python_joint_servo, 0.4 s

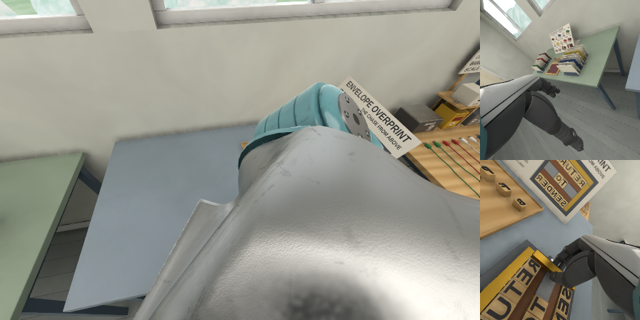R joints -49 5 21 125 -7 -104 134, -11 -420 41, 0 0 -100, -86 -51 0, 11, tips 15 35 124, 23 60 125, 6 60 125. L joints 34 50 -7 132 52 -107 37, 407 309 379, 0 0 -100, -100 0 0, 96, tips 15 12 123, 21 -106 124, 4 -106 125. Torso joints 494. Base. Head -70 51. Camera 48 -72 685, 22 -60 -77, -94 -34 0
right.servo_j([-0.850, 0.082, 0.371, 2.173, -0.121, -1.816, 2.333])
right.gripper.move(0.011)
right.move_thumb(0.015, 0.035, 0.124)
right.move_index(0.023, 0.060, 0.125)
right.move_middle(0.006, 0.060, 0.125)
left.servo_j([0.588, 0.875, -0.125, 2.307, 0.901, -1.872, 0.646])
left.gripper.move(0.096)
left.move_thumb(0.015, 0.012, 0.123)
left.move_index(0.021, -0.106, 0.124)
left.move_middle(0.004, -0.106, 0.125)
torso.move(0.494)
base.move(0.000, 0.000, 0.000)
head.move(-1.219, 0.883)

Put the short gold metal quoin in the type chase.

right.gripper.move(0.015)
right.move_thumb(0.015, 0.032, 0.125)
right.move_index(0.023, 0.062, 0.125)
right.move_middle(0.006, 0.062, 0.125)
